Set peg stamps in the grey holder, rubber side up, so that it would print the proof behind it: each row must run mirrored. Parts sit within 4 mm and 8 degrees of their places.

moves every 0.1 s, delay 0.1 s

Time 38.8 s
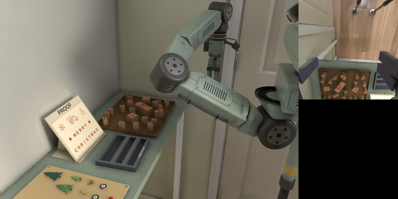C525 R564598520500600500473500404120e515571453

hold
B504497494
B515491480
B528484463
B535479453
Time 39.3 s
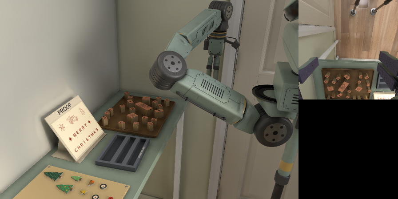C525 R565598527500600500469500405120e514571458

B534479454
B525484466
B512492483
hold
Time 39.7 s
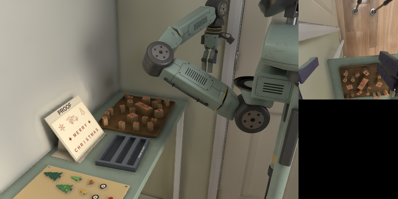C525 R567598549500600500458500409120e508571488

hold
hold
hold
hold
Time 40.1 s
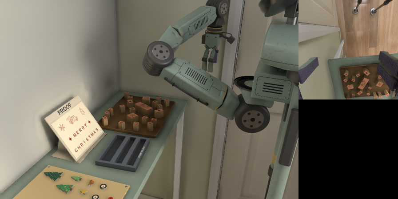C525 R567598548500600500458500409120e508571489

hold
R495499499
R488499499
R477498498500499500500
R467496496500498500500e495501476
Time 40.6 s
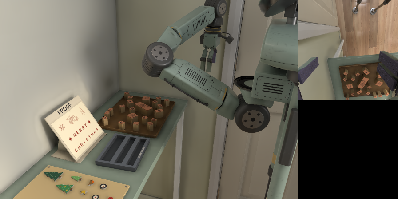C525 R565598548500600500458500409120e507572488

R456495495500498500500e496498466
R446494494500498500500e498496462
R440494494500497500500e499498464
R439493494500497501500e502495468
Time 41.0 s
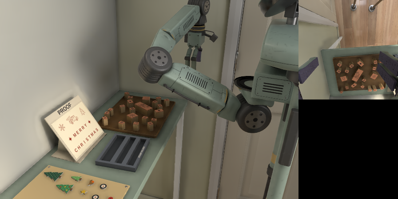C525 R546596546501600500461500408120e505573474

R439493494500497501500e504493473
R442493494500497501500e502498482
R452495495500498501500e499503491
R462496496500498501500
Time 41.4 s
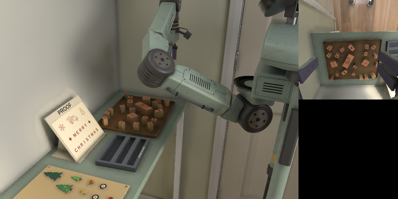C525 R520593543501600500465500406120e506572463

R475497498
R485498498
R493500500
hold
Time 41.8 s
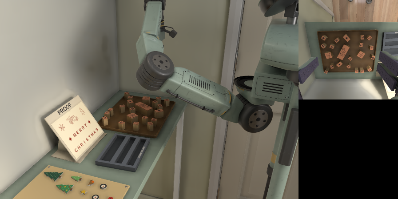C525 R508591542501600500466500406120e505573462

hold
hold
hold
hold
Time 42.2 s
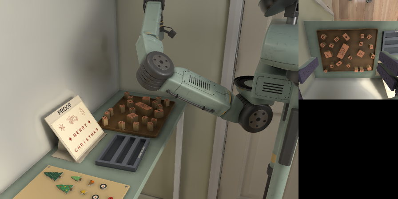C525 R507591542500600500466500406120e505573462

R498504499500501500460e502497496
R495510498500503500460e503496490
R490518495500506500460e502500486
R484526493500510500460e497511486
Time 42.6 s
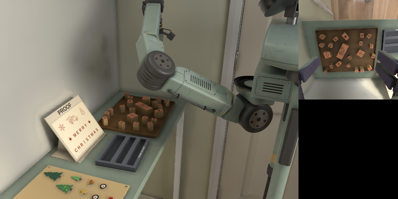C525 R505594541500600500463500407112e506572460

R478533490500513500460e496515483
R474537488500516500460e497514481
R472539487500517500460e496519481
R471540488500517500461e499514482
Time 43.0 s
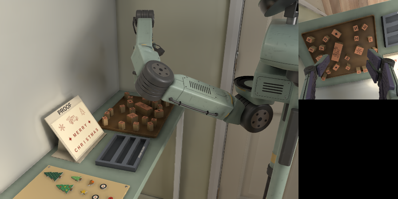C525 R495609536500600500445500417077e505577453

R473540489500516500500e499514484
R479537490500513501500e497518487
R485534493501510501500
R490528496500507500500
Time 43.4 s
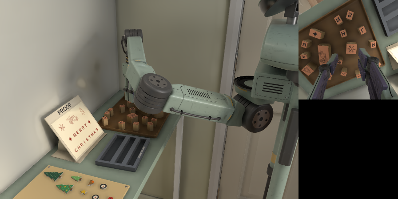C525 R485625532500600500429500430045e503585446

R495520498500503500500
R498513499
hold
R500501500
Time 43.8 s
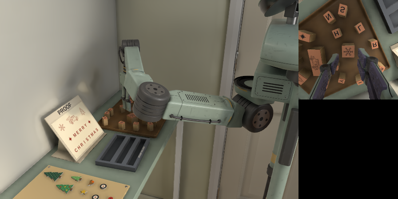C525 R483635531500600500424500435043e502591444

hold
hold
R500503500
R500508500
R500514500
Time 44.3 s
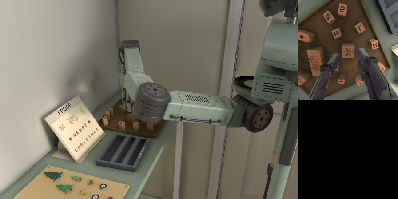C525 R483636531500600500425500434043e502591444

R500518500
R500519500
R500517501
R500514500
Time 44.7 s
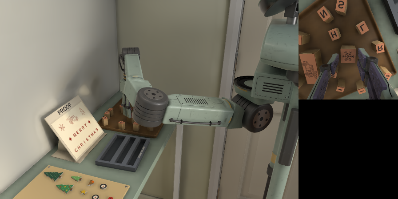C525 R482643531500600500425500434043e502594444

R500510500
R500506500
R500503500500501500460
R500501500500501500460
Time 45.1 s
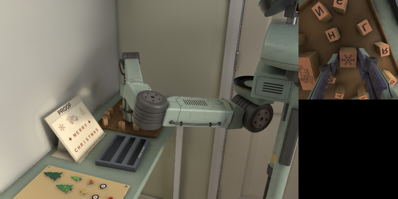C525 R482647531500600500424500434043e501597443

R500500500500500500460
R500500500500500500463
hold
hold
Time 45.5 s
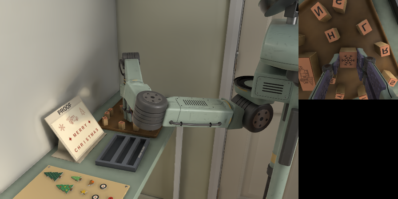C525 R482647531500600500424500435035e501597443

R500499500
R500495500
R500489500
R500483500
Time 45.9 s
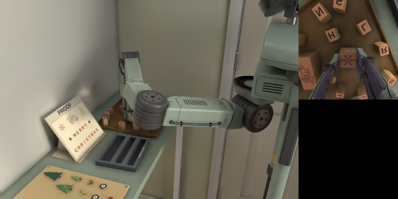C525 R482646531500600500424500435035e501597443

R500478500500499500500
R500476498500497500500
R499477496500494500500
R497483490500486500500
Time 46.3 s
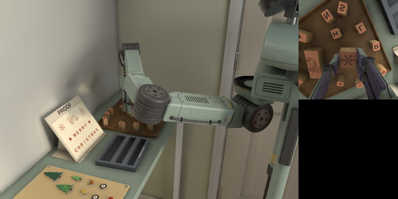C525 R482636530500600500426500433035e502592444

R496490485501476499500
R495495478502466499500
R493498473502458499500
R492500470502453499500
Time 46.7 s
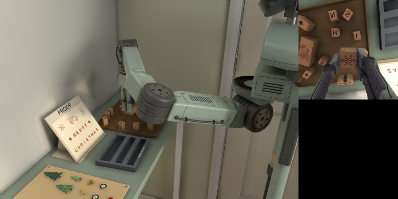C525 R480633523500600502460502408035e505589438

R492500469502452499500
R492500468502450500500
R492500468502450501500
R492500469502451501500e522485476
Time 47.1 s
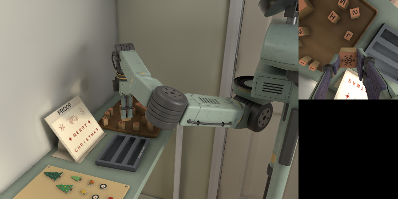C525 R477633511499600505524505403035e512585425

R492501468502451501500
R493505470501455501500
R493509474501461502500e511507483
R495514482501471502500e505514487
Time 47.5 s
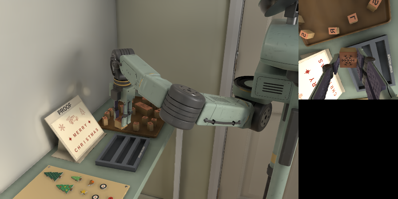C525 R473634496492600504586509449035e522580415

R496518487500479501500e503510492
R498516493499489500500
R500512498500496500500
R500506500
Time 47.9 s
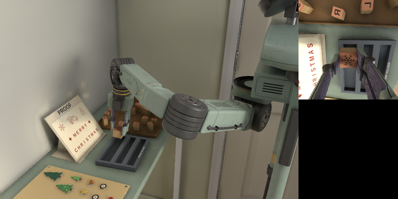C525 R472640491490599503596510473035e523585411

hold
R500500500500500500500
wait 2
R500503500
R500506499
R502506499
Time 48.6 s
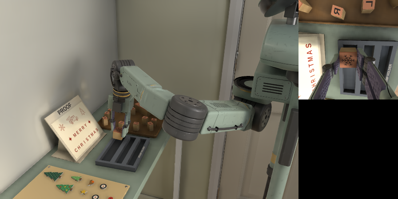C525 R472642491490599503596510474035e523585411

R503503499
R501503500499500498500
R499506502499500495500
R499507503499500494500
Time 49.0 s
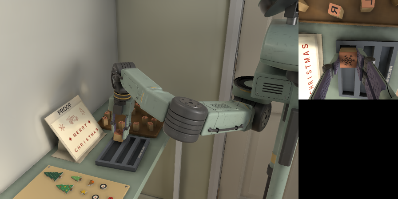C525 R473644491491600502596510474035e523586410

R499506503498500494500
R499504502498500496500
R499502502499500498500
hold
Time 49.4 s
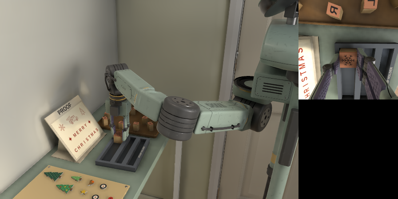C525 R472647492499600500597501474035e519588414

hold
hold
R500500500500500500510
R500500500500500500507
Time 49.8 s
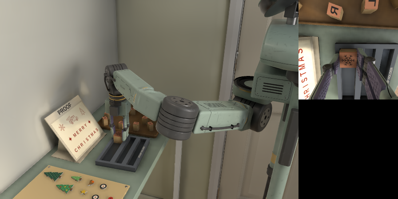C525 R472647492500600500597500474035e519588415

hold
hold
R500498500
R500494500
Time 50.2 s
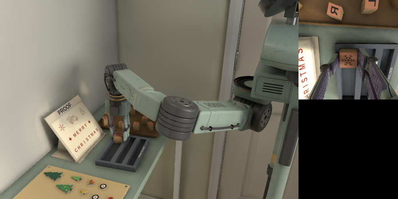C525 R472647492500600500597500474042e519588415

R500488500
R500482501
R502480505500497500500
R505481512500494500500
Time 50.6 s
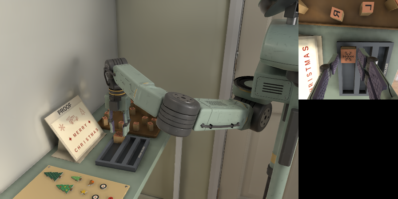C525 R472641492500600500597500475042e519585415

R507485522500490500500
R511492532500486500500
R514497541500481500500e486492526
R518499550500477500500e479502532
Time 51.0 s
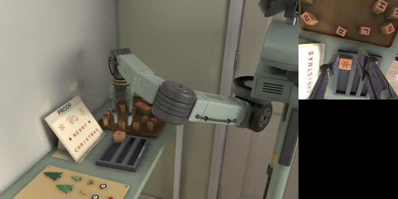C525 R475636501500600500599500488042e517580421

R520500555500475500500
R520501555501474500500e481499541
R520500556501474500500e481505544
R520500556501474500500e484502547
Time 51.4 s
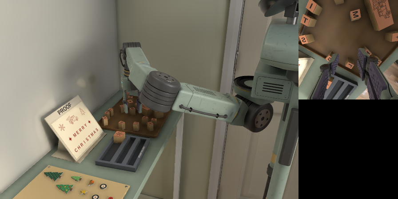C525 R485636527500600500595500530042e508579438

R518501551500476500500
R516501545501479500500e491502540
R512504535501484500500e491512532
R509509525501488500500
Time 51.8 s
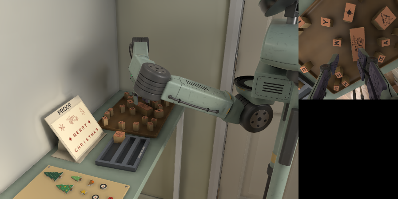C525 R492636549500600500580500560042e503580457

R505511515501493500500
R502510506500497500500
R501508501500499500500
R500504500
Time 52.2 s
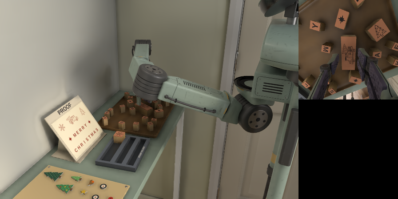C525 R494641554500600499574500567042e501583464

hold
hold
R500505500
R500510500
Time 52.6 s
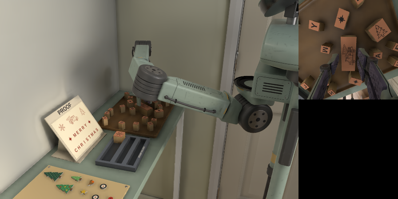C525 R494641554500600500574500567042e501583464

R500513500
R500514500
R500510500
R500504500500500500460
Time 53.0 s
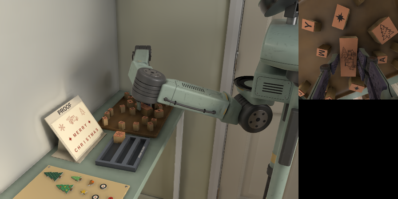C525 R494646554500600500574500567042e500586464

R500501500500500500460
R500500500500500500460
hold
hold
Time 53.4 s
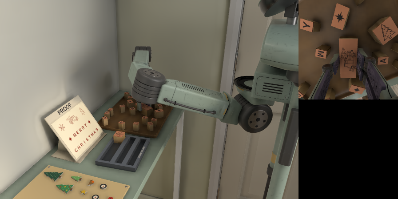C525 R494647554500600500574500567036e500586464

hold
hold
R500496500
R500490500
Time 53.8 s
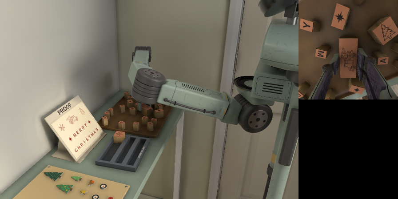C525 R494647554500600500574500567035e500586464

R500482500
R500477500
R500475498500501500500
R499477496500502500500
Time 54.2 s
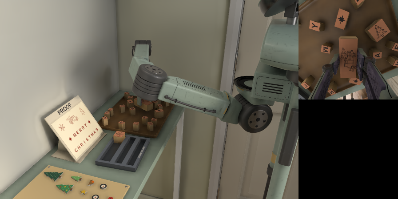C525 R494640554500600500574500567035e501583464

R496483488499504501500
R493489479499508501500
R489495467499512501500
R486499457499515501500
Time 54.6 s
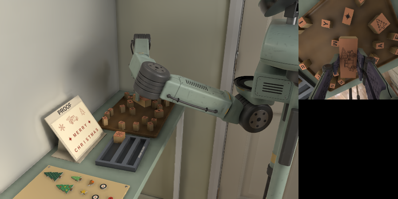C525 R493633549499600499579501562035e502580460

R483500449499518501500
R481500443499521501500
R480500441499521502500
R480500440499521502500
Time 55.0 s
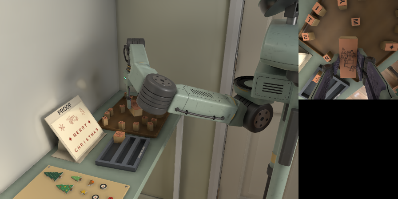C525 R484633524496600499594504535035e506583440

R481500442499521502500
R481500442499522502500e521516458
R481500443499521502500e522516462
R481500444499520502500e527507463
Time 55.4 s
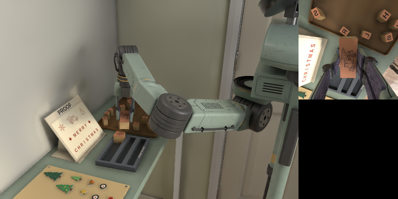C525 R476633498493600501600507503035e515589419

R485500453499517502500e526496472
R487500462499514502500e521498479
R490505472500511502500
R494511482500507501500
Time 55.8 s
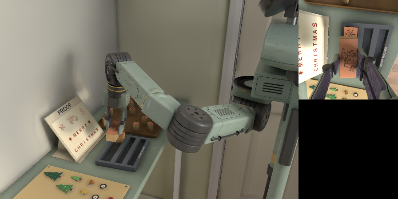C525 R469633479490599502597510479035e526590406

R497516491
R499519498500501500500
R500517500
R501512500
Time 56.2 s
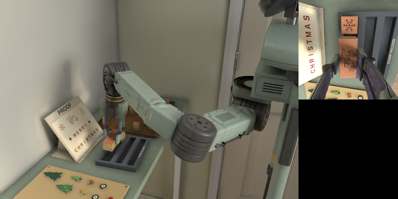C525 R468640475490599503596510474035e528595403

R500505500
hold
hold
hold
R500502501
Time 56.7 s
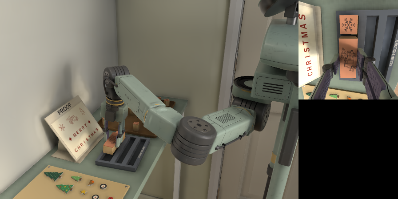C525 R468642475490599503596510474035e528597402

R501504501
R502504500
R503502499
R502503500499500498500
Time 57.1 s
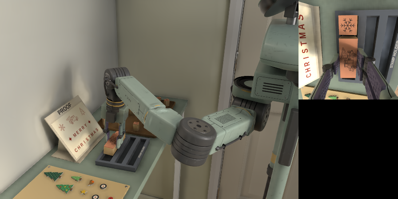C525 R468644475490599503596511474035e528597402

R499505502498500495500
R499507504498500494500
R499506504499500494500
R499504502499500496500
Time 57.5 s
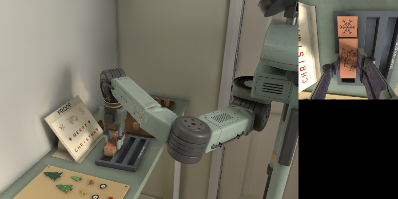C525 R468646476497600501596504474035e525597404

R499502501499500498500
hold
R500500501
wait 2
R500500501500500500510
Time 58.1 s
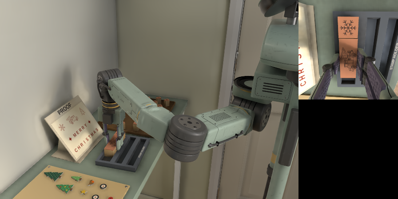C525 R468647477500600500597500474035e523597406

R500500501500500500507
hold
hold
R500498499
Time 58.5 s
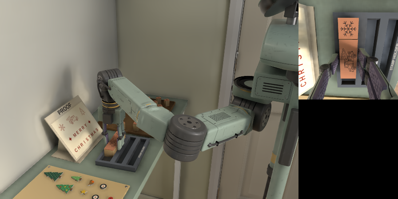C525 R468647477500600500597500474043e523597407

R500493499
R500486501
R501481502
R503480508
